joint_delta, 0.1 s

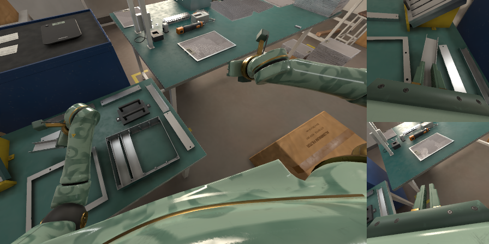R joints 54 73 -56 132 47 -83 -82, 524 -343 229, 80 -14 -58, -17 -99 0, 9. L joints 26 10 -14 96 13 -140 -46, 484 382 78, 8 78 -62, 99 -11 0, 17. Torso joints 295. Base. Head -17 59. Camera 148 -20 565, 49 -15 -86, -30 -95 0

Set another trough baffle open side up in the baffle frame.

R500500500500500500500501 L456510444577512505474503 B500500500
